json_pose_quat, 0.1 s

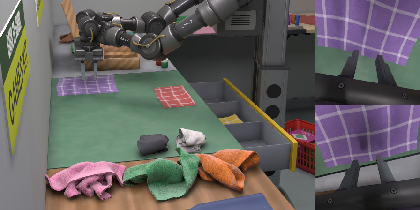R 676 -103 865, 4 1 -100, 98 18 4, 36. L 641 91 865, 4 1 -100, -98 -18 -4, 36. Base. Camera 351 2005 1437, 1 -94 -34, -100 0 -1
{"right": {"position": [0.676, -0.103, 0.865], "rotation": [0.013, 0.641, 0.768, 0.016], "gripper": 0.036}, "left": {"position": [0.641, 0.091, 0.865], "rotation": [0.016, -0.766, 0.642, -0.012], "gripper": 0.036}, "base": [0.000, 0.000, 0.000]}

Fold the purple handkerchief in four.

{"right": {"position": [0.680, -0.104, 0.847], "rotation": [0.008, 0.641, 0.768, 0.009]}, "left": {"position": [0.648, 0.091, 0.847], "rotation": [0.008, -0.767, 0.642, -0.008]}}
